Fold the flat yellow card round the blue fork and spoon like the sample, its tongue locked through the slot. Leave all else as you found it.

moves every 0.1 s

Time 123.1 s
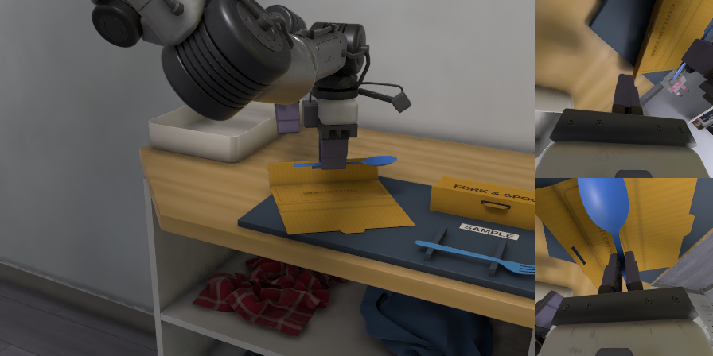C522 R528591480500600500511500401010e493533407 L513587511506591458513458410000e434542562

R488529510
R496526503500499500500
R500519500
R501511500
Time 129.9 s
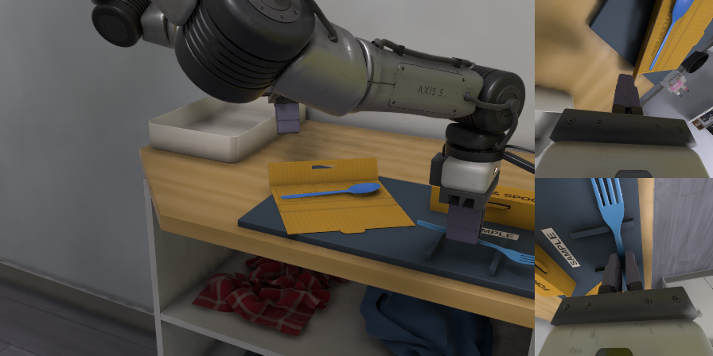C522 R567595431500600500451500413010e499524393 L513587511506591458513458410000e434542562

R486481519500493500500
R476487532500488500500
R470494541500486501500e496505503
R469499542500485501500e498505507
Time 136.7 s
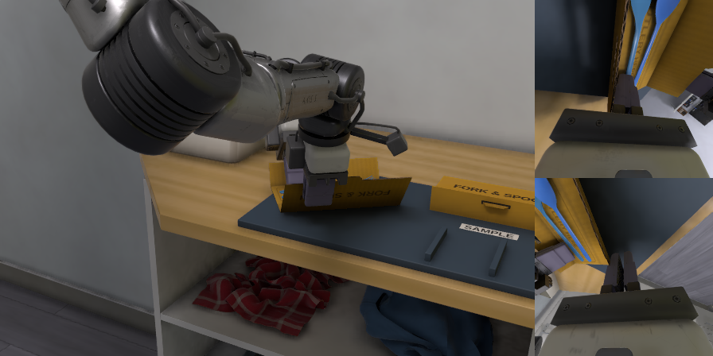C522 R522595457496597525514525404010e483531378 L517603490509578439511438422000e438545544

hold
hold
hold
R498496508503500501500 L500505499
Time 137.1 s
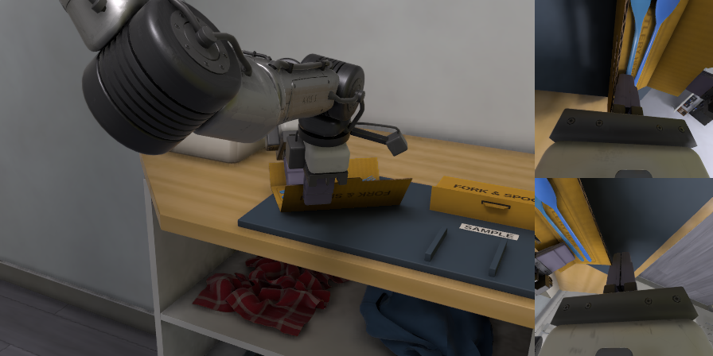C522 R522595458496597525514525404000e483531378 L517603490509578439511438422000e438545544

R497492515506501502500 L499508499
R497495517507501501500 L499508499501500500500
R498501515507500501500
R498510511
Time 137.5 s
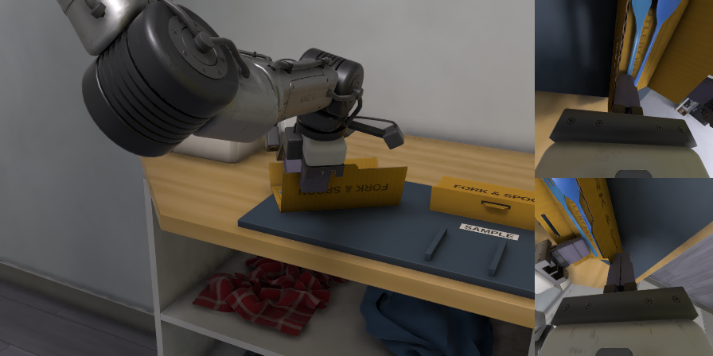C522 R521592464495594535513535407000e482532379 L517603490509579439511438422000e438545544

R498519510
R498527506
R500519502
R500511501
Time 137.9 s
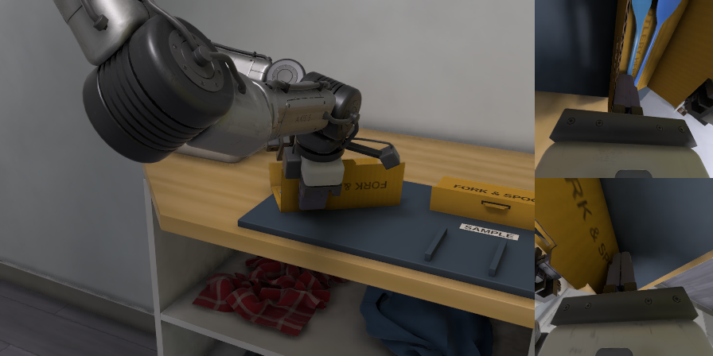C522 R520601466494594535513535407000e481535383 L517603490509578439511438422000e438545544

R499504506
R498497508
R498494510
R498493512
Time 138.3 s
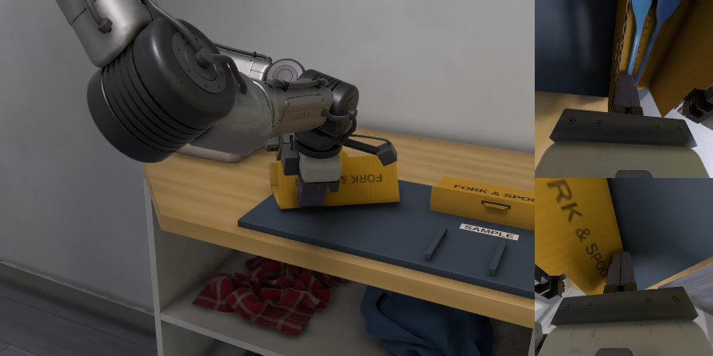C522 R520600469495594535513535407000e481536385 L517603490509578439511438422000e438545544

R498493515
R498494516
R498497516
R497499515
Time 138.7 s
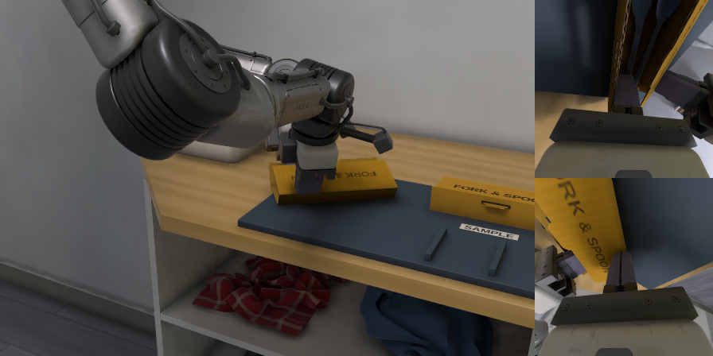C522 R519598474495594534513535407000e482537389 L517603490509579439511438422000e438545544

R497501516501500500509
R498503511
R499504505500500500528
R500503497497500500500
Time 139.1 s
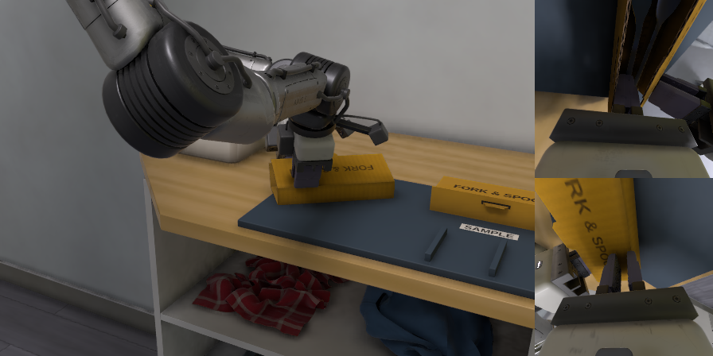C522 R519596480495593536513536408014e482538392 L517603490509578438511438422000e438545543

R501501492494500499530
R501499494493500499500
R500495500493500499526
R500494501494500499500
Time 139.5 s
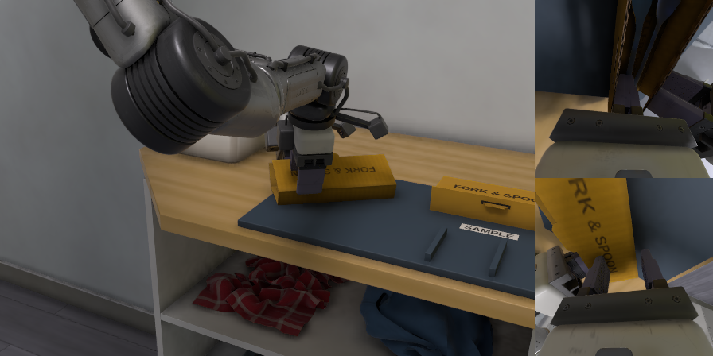C522 R519595478496596527513527405050e484537394 L517603490509578439511438422000e438545544

R500496502495500499500
R500499503
R499501504
R499502502
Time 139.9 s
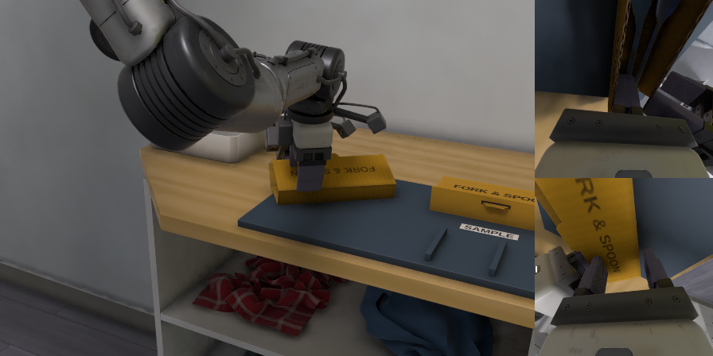C522 R518595480497597522513523404058e485537396 L517603490509578439511438422000e438545543

hold
hold
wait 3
R500500498
hold
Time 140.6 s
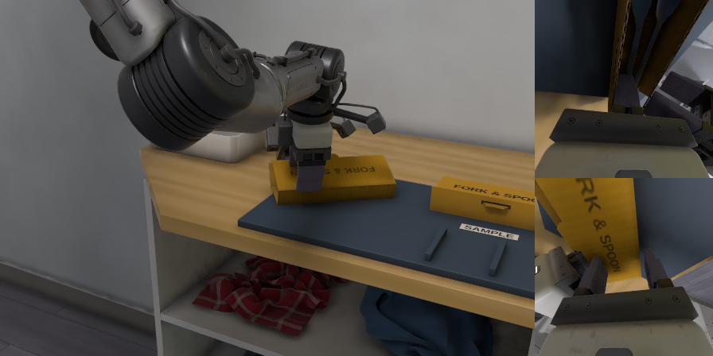C522 R518595480497597523513523404059e485537396 L517603490509578439511438422000e438545543

hold
R500501499
hold
hold
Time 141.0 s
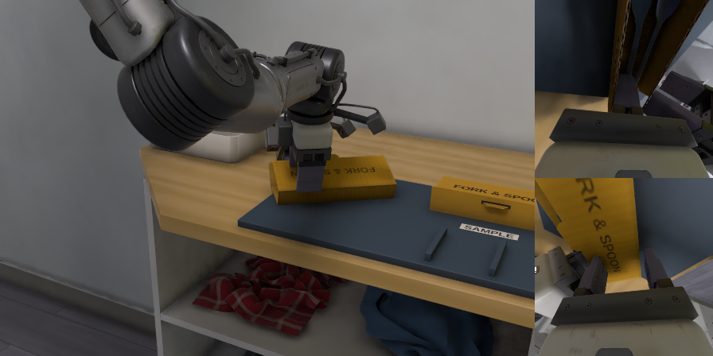C522 R519595480497597522513523404059e485537396 L517603490509578439511438422000e438545543

R500501500 L499505499
R500501501 L499501500
L499493504
L498486509
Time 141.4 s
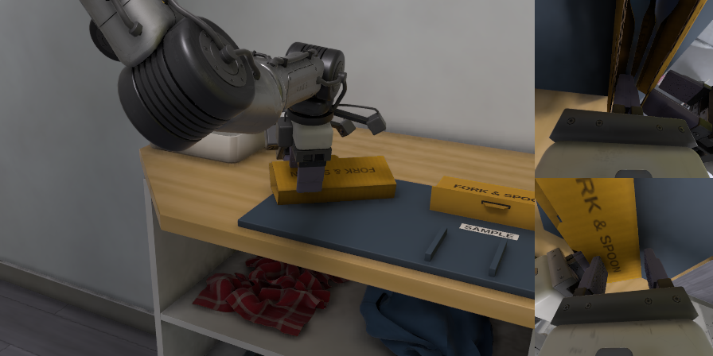C522 R519595480497597522513523404059e485538397 L517603490509579439511438422000e438546544

R499501501 L498482514
R499503501 L498483515
R500504501 L497485516
R500505502 L497488518501500500500
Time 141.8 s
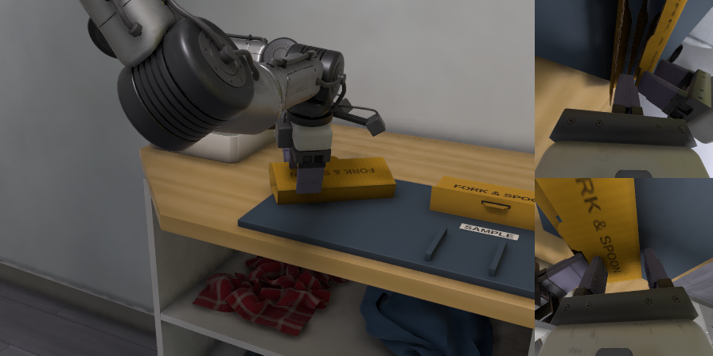C522 R518596480497597522513523404059e485538397 L516594496509579439511439422000e435545551

R499505503 L497493520502500501500
R499506503 L498499520503500501500
R499506502 L498509512503500500500
R500505501 L499518504503500500500
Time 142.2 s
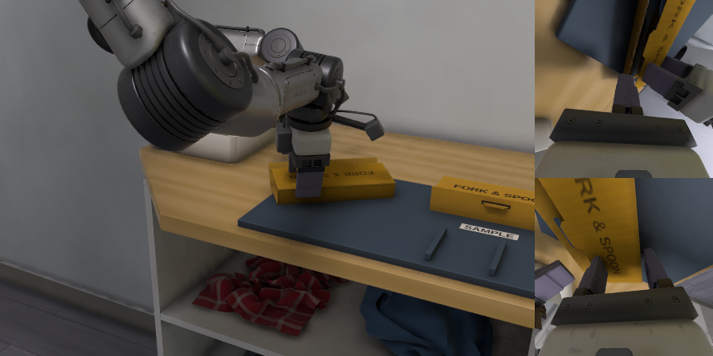C522 R518598481497597522513523404058e484538399 L515594504509581443511442419000e434544555

R500504500 L499517498502500501500
R500503500 L501510498502500500500
hold
L500501500
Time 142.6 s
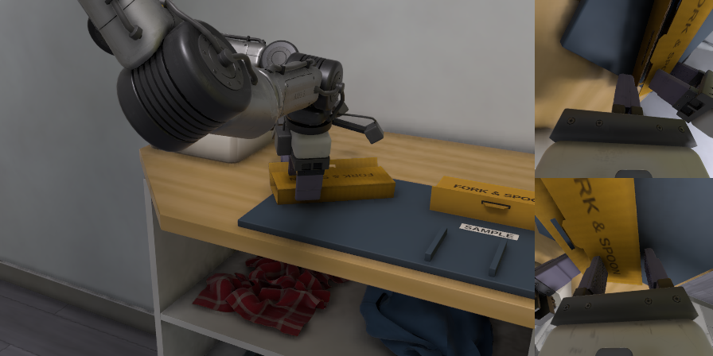C522 R518599481497597522513523404058e484539399 L515599504508583445512444418000e434545553

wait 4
R500501501
hold
hold
hold
R500500501 L500501496
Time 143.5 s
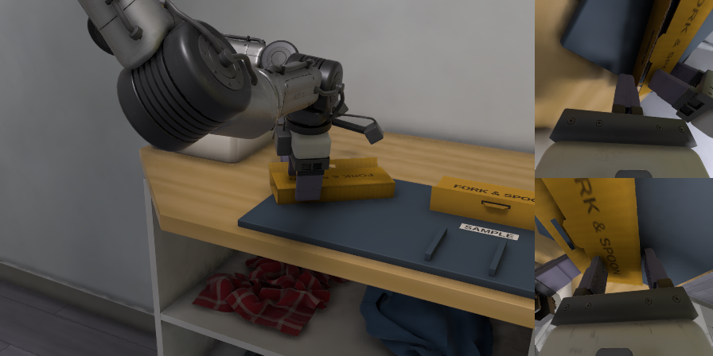C522 R518599482497597522513523404059e484539399 L514599504508583445511444418000e434545554

R499499501 L500501492
L501500490
L501500490
R500501500 L501500492
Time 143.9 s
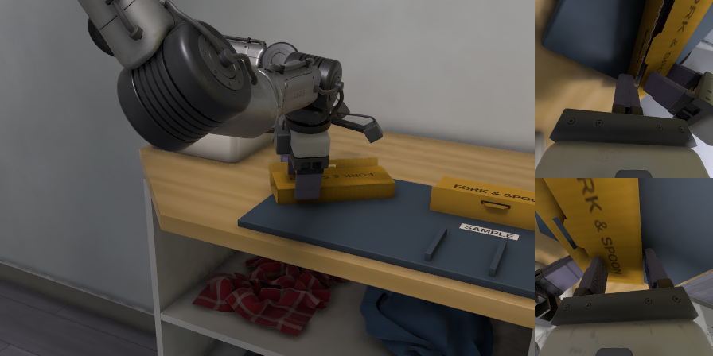C522 R518599482497597522513523404058e484539400 L515599500508583445511444418000e435545551

L501500493
L501500494
L501500494
L501500495
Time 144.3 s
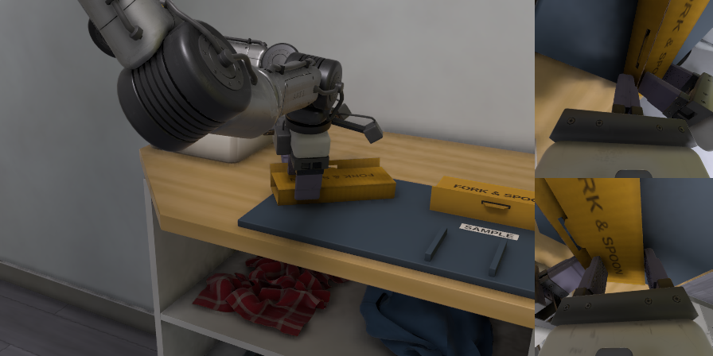C522 R518599482497597522513523403059e484539400 L515599497508583445512444418000e436545550

R500501500 L501500495
L501501495
L501501495
L501501495
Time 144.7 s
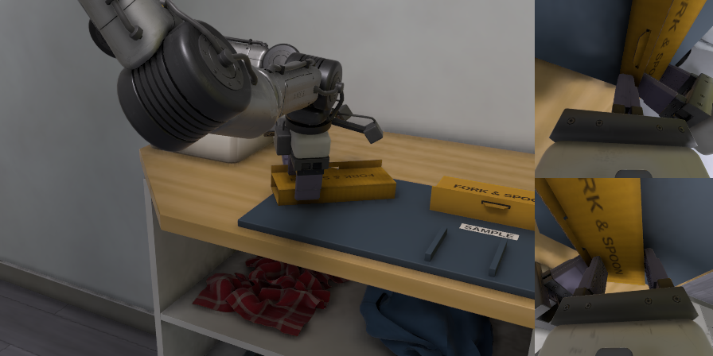C522 R518599482497597522513523403059e484539400 L516599496508583445512444418000e436545548

L500501494
L500500495
hold
hold
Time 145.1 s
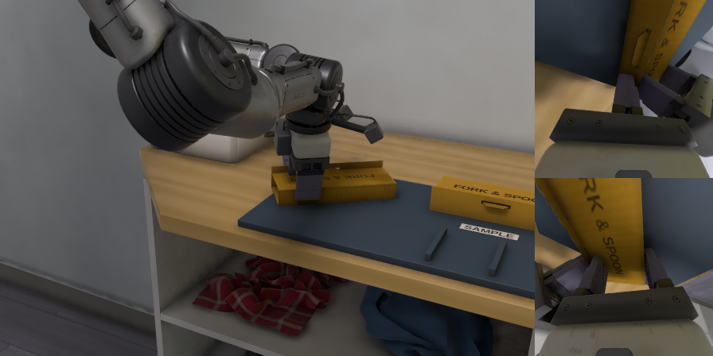C522 R518599482497597522513522403059e484539399 L516599495508583445512445418000e437545548

hold
R499498502500500500535 L500500500500500501500
R499495502499500500500 L499499504501500501500
R500489502495500500500 L498497512503500500500
R501485502491500499500 L498494519504500500540
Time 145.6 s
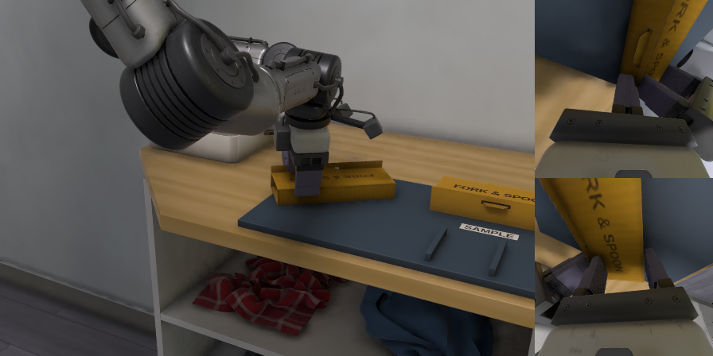C522 R518597482497598519513519403064e485538400 L515599497508584447512446416000e436545550

R500488506489500498500 L498491521504500501500
R499496509488500498500e511496522 L498489519504500501500
R499507506490500499500 L498486517504500501500
R500515502493500499500 L498484515504500500500
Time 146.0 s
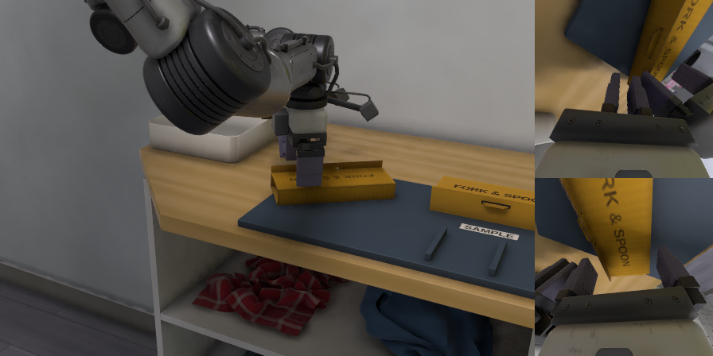C522 R518595485499600503514503401094e489537408 L514594505507588452513452413020e435544556

R500517499 L499485511504500500500
R500514500 L498487508504500501500
R501510499 L499490506503500501500
R500506500 L500494504502500501500
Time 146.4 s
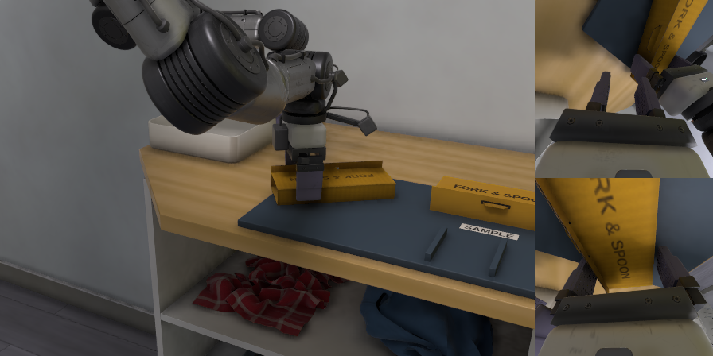C522 R518601485500600500514500401094e488538411 L514588509507590457513457411040e435542560

hold
R500501500
R500500500500500500482
hold
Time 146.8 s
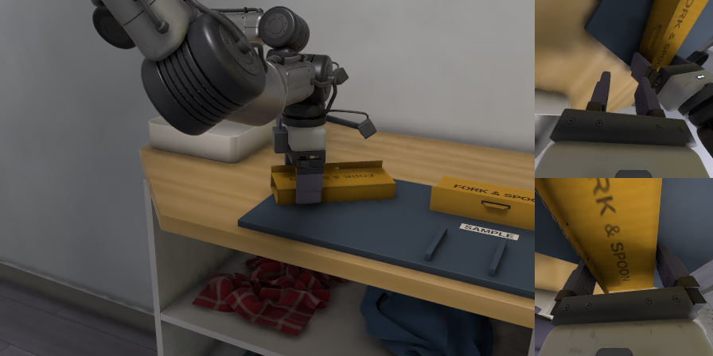C522 R518602485500600500514500401094e488538411 L514587510506591458513458410040e435542560

hold
hold
hold
hold
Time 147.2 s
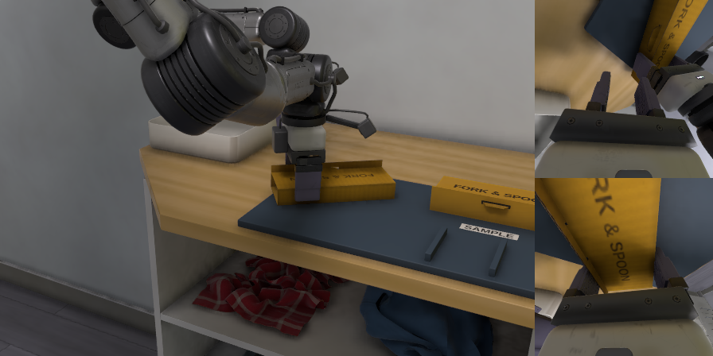C522 R518602485500600500514500401078e488538411 L514587510506591458513458410040e435542560

R500500500500500500497
R500500500500500500497
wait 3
L500499500
hold
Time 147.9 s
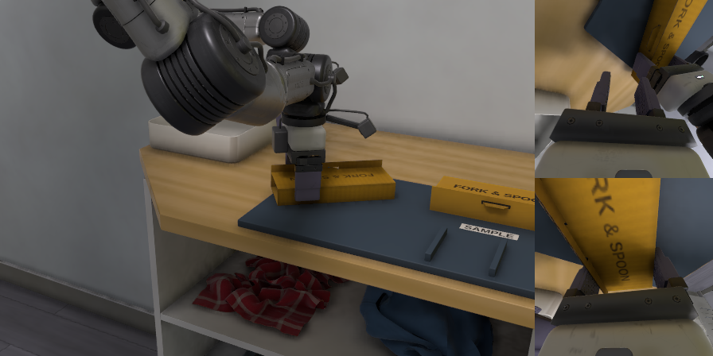C522 R518602485500600500514500401077e488538411 L514587510506591458513458410040e435542560

hold
hold
R500500500500500500517
hold
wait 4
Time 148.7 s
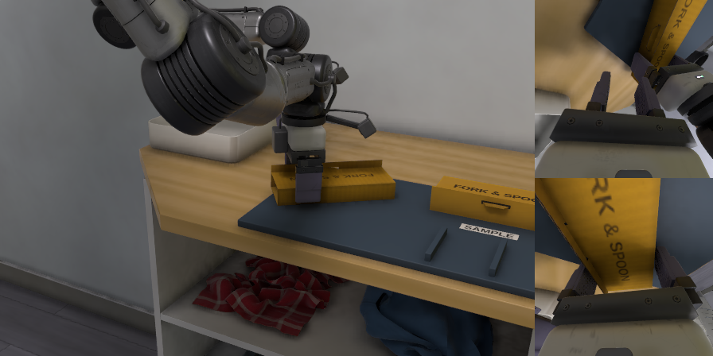C522 R518602485500600500514500401093e488538411 L514587510506591458513458410040e435542560

hold
hold
R500497500
R500491500
R501480499
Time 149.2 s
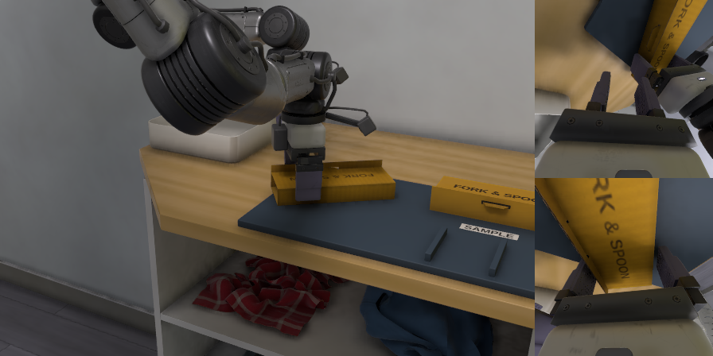C522 R518601485500600500514500401094e488538410 L514587510506591458513458410040e435542560

R501467498
R499463493
R497468487
R496478484
